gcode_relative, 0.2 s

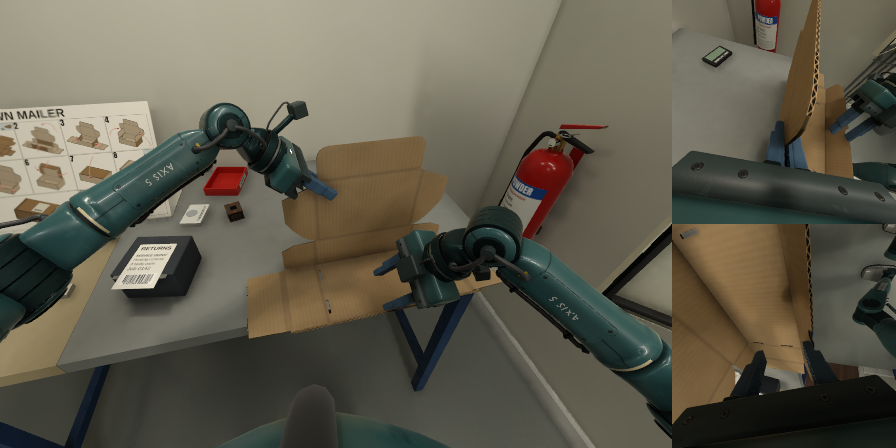R 413 -116 936, 26 50 -83, -91 -14 -38, 51. L 558 -23 1049, 14 -73 -67, -98 -18 -1, 2. Base. Head -4 41. Camera 112 -6 1353, 75 -5 -65, -7 -100 0

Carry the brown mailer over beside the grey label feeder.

T1 G91 G1 X-28.1 Y11.8 Z-3.8 A1.3 B-3.4 C-0.2 S43.6
T2 G91 G1 X0.0 Y0.0 Z0.0 A0.0 B0.0 C0.0 S0.2
